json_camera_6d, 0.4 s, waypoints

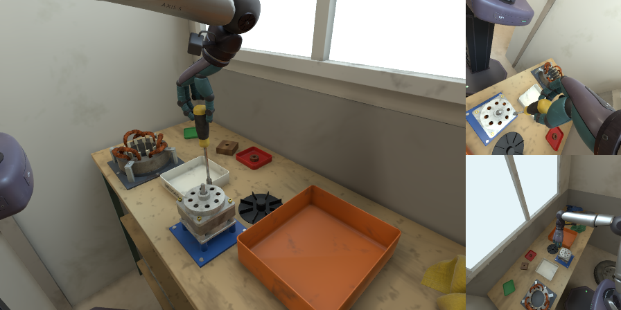R -78 -92 604, 9 85 52, -87 -19 45, 25, tips 14 22 126, 22 62 123, 3 62 128, -10 40 66, -22 39 60. Base. Camera 1360, -5 -86 -51
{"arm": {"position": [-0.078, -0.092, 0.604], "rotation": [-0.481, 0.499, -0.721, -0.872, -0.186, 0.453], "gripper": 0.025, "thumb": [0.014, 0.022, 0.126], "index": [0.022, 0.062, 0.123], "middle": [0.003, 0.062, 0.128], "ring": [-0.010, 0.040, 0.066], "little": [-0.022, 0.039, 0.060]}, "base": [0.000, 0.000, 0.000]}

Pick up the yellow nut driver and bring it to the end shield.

{"arm": {"position": [-0.077, -0.092, 0.604], "rotation": [-0.490, 0.497, -0.716, -0.867, -0.190, 0.460], "gripper": 0.050, "thumb": [0.015, 0.013, 0.125], "index": [0.023, 0.081, 0.125], "middle": [0.004, 0.080, 0.126], "ring": [-0.010, 0.040, 0.066], "little": [-0.021, 0.039, 0.059]}, "base": [0.000, -0.001, -0.001]}
